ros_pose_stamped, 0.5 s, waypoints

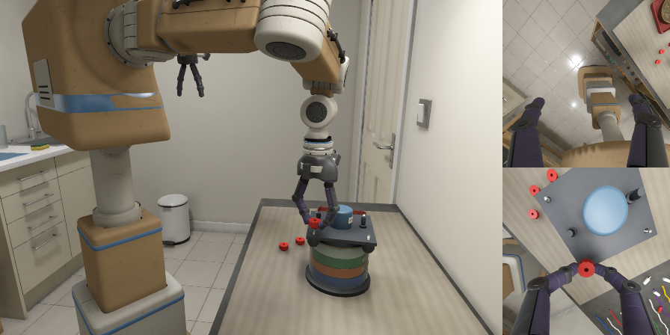R 266 -486 180, 0 0 -100, 6 -100 0, 19, tips 0 -18 146, 0 17 146. L 327 117 444, 0 0 -100, 0 -100 0, 126, tips 0 75 146, 0 -74 147. Base. Camera -247 -875 467, 63 73 -25, 76 -65 -2
right_pose: {position: {x: 0.2656, y: -0.4858, z: 0.1802}, orientation: {x: -1.000, y: -0.028, z: 0.000, w: 0.001}}
right_gripper: {position: 0.0186}
right_thumb: {thumb_x: 0.0000, thumb_y: -0.0179, thumb_z: 0.1457}
right_index: {index_x: 0.0000, index_y: 0.0173, index_z: 0.1464}
left_pose: {position: {x: 0.3269, y: 0.1171, z: 0.4438}, orientation: {x: -1.000, y: 0.000, z: 0.001, w: 0.000}}
left_gripper: {position: 0.1261}
left_thumb: {thumb_x: 0.0000, thumb_y: 0.0746, thumb_z: 0.1460}
left_index: {index_x: 0.0000, index_y: -0.0740, index_z: 0.1466}
base: {forward: 0.0000, left: 0.0000, turn_left: 0.000}

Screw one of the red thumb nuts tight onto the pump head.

right_pose: {position: {x: 0.2659, y: -0.4876, z: 0.1747}, orientation: {x: -1.000, y: -0.028, z: 0.000, w: 0.001}}
right_gripper: {position: 0.0038}
right_thumb: {thumb_x: 0.0000, thumb_y: -0.0125, thumb_z: 0.1437}
right_index: {index_x: 0.0000, index_y: 0.0101, index_z: 0.1441}
left_pose: {position: {x: 0.3262, y: 0.1166, z: 0.4440}, orientation: {x: -1.000, y: 0.000, z: 0.001, w: 0.000}}
base: {forward: -0.0002, left: -0.0001, turn_left: -0.001}
